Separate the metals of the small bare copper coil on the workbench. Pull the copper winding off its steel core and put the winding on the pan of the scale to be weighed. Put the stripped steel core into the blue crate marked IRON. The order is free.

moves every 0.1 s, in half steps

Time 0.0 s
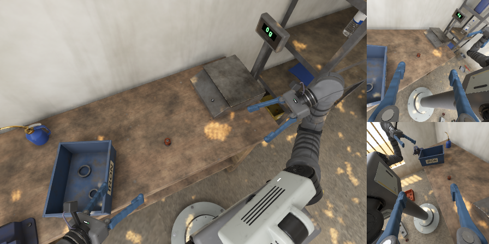C562 R574673343420553473475512596124e653717359 L460678284541552575591472470124e424721204

R500500500500500500495 L500500500500500500495
R490500500501504496500 L503506505497502500500
R474502497502510491487 L510514513494504501489
R445504495504518485500 L516524525492506501500
R419504492506526479479e486418543 L520532536492508501491
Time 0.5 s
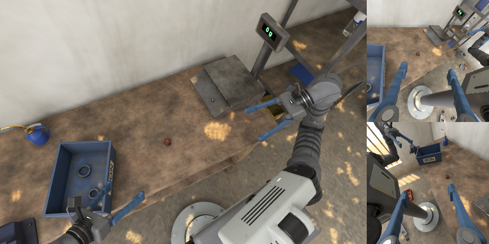C562 R569673343422558478481512598106e653713361 L461680287543555572590471468108e424720204

R397508492506532477500e468396559 L521538547489510501500
R384510492507534475500e429392574 L519544556489510501500
R374516492509534476492e392396578 L519546563489512501492
R368522492511532480500e365402577 L519548569489512501500
R364530494511532483491e355412564 L520548572490512503492
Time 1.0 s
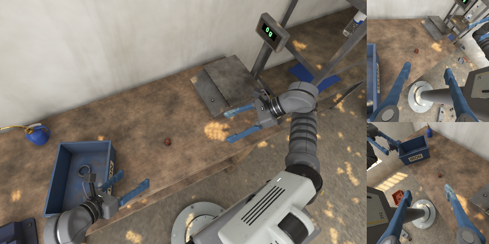C562 R545676341431572498505508600089e639692375 L465689299548561563588469464091e421716208

R363538499511528486500e355428548 L520550575493510502500
R365548503513526490491e361448533 L521550573495508503492
R369560508512522494500 L524552573496508502500
R375572513513516500491 L528554571498506503492
R385584519511512506500 L532556569500506503500
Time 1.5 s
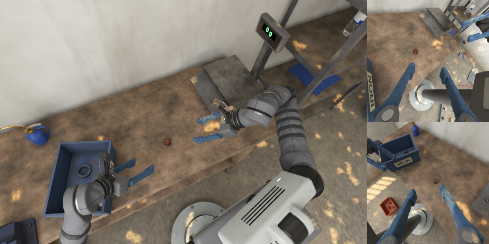C562 R519687343437576514521499598067e612682382 L470699313550565557586469460072e419716219

R396596525511506512491 L535558566505504504492
R408608532509502517500 L540558562508502503500e520546542
R422616538509496525500 L544560558509500505500e525552535
R436622542506490531500 L549562551512498504500
R452626544505486535500 L551562545515496507500
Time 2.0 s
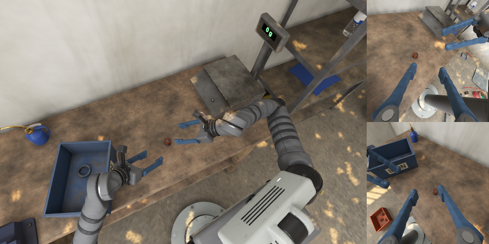C562 R502709350427567517520497598058e610701380 L478711325549563560586474457064e423724227

R467628545505482539500 L555562541518496506500
R477626545505480542500 L556562539518494506500
R485622544502478545500 L556562539519494505500
R490612538502478545500 L554560538519492505500
R495600532500478546500 L548556536519492505500
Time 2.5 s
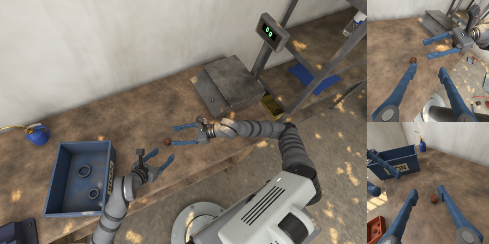C562 R497733358410544505506499600058e633729363 L489724333544557569589483458064e431736228

R496586528501480541500 L542548534515492504500
R493574525500486533500 L534542532e541544509
R491556521500492523500 L526532525504498501500
R493536512499496514500 L515520517
hold
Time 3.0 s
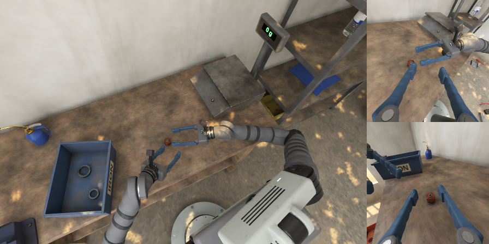C562 R496745361404526497497500600058e642733356 L495731338541554573590486459064e438744229

hold
hold
hold
R479516501
R457532499
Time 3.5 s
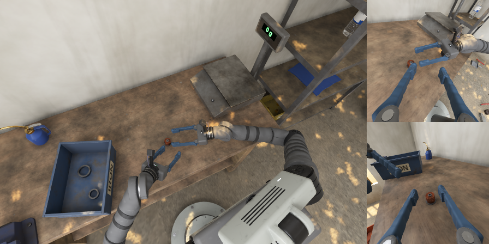C562 R494746362403526497497500600058e641734355 L495731338541554573590486459064e438744229

R437546499 L500500500
R430552498
R437546499
R449538500
R467524500
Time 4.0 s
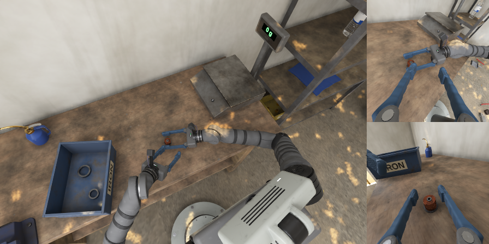C562 R482755361403526497497500600058e629741355 L495731338541554573590486459064e438744229

R484514500
hold
R500502500501500498460
R500500500500500500460
R500500500500500500460
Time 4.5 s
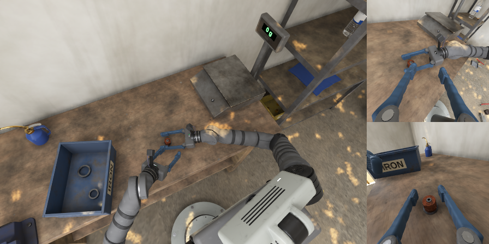C562 R481756361403526497497500600058e627742354 L495731338541554573590486459064e438744229

R500500500
hold
R500500500500500500461
hold
hold
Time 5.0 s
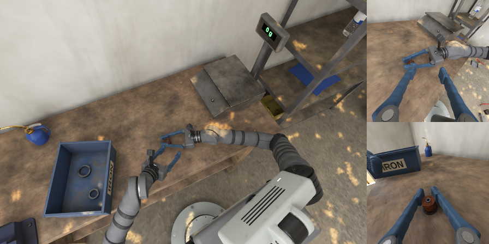C562 R481756361403526497497500600019e627742354 L495731338541554573590486459064e438744229

hold
hold
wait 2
R504488501494500501500e505492507
R510476500487502500500e510486510
R520466501474502500500e521480512
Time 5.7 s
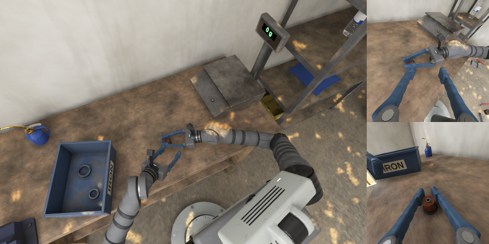C562 R482755361403525496497503600019e628741355 L495731338541554573590486459064e438744229

R530464501466502501500
R540464501459502501500
R547468502456504501500
R548472500453506501500
R546476500452508500500
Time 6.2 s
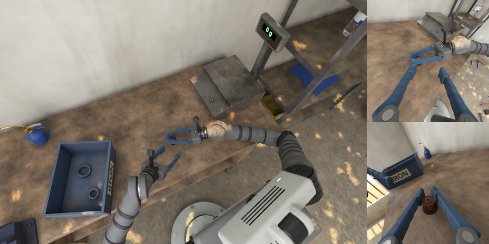C562 R489748362403524492500529596019e635737356 L495731338541554573590486459064e438744229

R543480501452508500500
R538480500453508498500
R534482499453510498500
R528480497454512500500
R522482497454514500500
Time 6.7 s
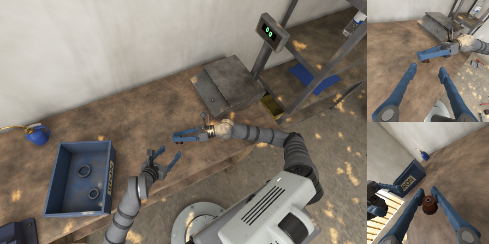C562 R497744362403522491506559581019e642736353 L495731338541554573590486459064e438744229

R517480495454514500500
R509480495454516500500
R502480494454516500500
R495478493456518498500
R491478493457520499500
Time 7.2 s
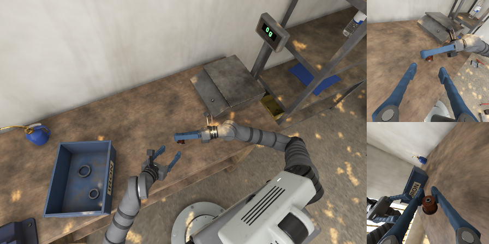C562 R499741361402520495514581557019e644740348 L495731338541554573590486459064e438744229

R483476492457522499500
R482476494458522502500
R481474492458524502500
R482472494459524503500
R488472496465522503500
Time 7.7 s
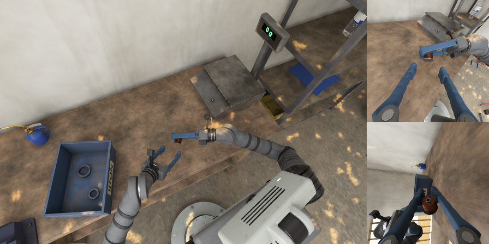C562 R495736359402520504520594529019e636751339 L495731338541554573590486459064e438744229

R496474499470520502500
R500482500479514501500
hold
hold
hold
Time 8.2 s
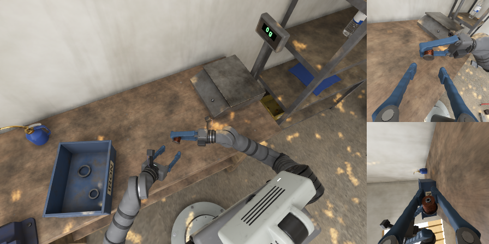C562 R495732359402520510521597514019e631756334 L495731338541554573590486459064e438744229

hold
L511506519500498500495
L521514537503498500492
L529518554
L531520558503496500500
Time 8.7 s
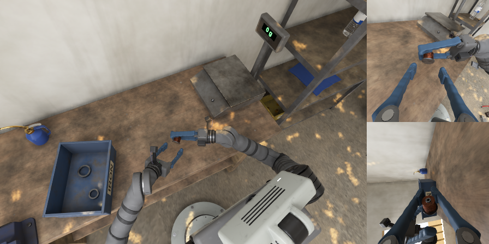C562 R495732359402520510521597513019e631756334 L498733344541553574591486460060e440746233

L526518554
L524516544
L515510530
hold
hold
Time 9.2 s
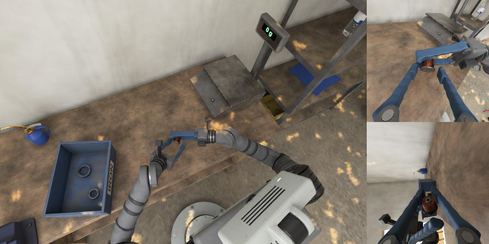C562 R495732359402520510521597513019e631756334 L501735351540553575591486461056e444748241

L500500500500500500460
L500500500500500500460
L500500500500500500460
hold
hold
L504500498500500500460
